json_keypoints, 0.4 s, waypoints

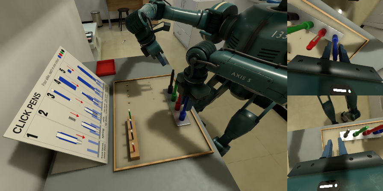R 395 -206 179, -51 15 -85, 29 96 -1, 20. L 440 9 112, 0 0 -100, 12 99 0, 24. Base. Camera 737 210 503, -34 -61 -72, -85 52 -3
{"right": {"points": [456.3, -223.5, 280.4, 389.6, -224.5, 178.7, 401.0, -186.6, 178.5]}, "left": {"points": [439.8, 8.6, 232.4, 442.7, 30.6, 112.4, 437.3, -13.3, 112.4]}, "base": [0.0, 0.0, 0.000]}

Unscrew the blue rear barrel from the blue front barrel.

{"right": {"points": [456.4, -223.4, 280.4, 389.6, -224.4, 178.8, 401.1, -186.5, 178.6]}, "left": {"points": [438.9, 8.1, 232.2, 458.6, 20.1, 112.4, 420.9, -3.0, 112.0]}}
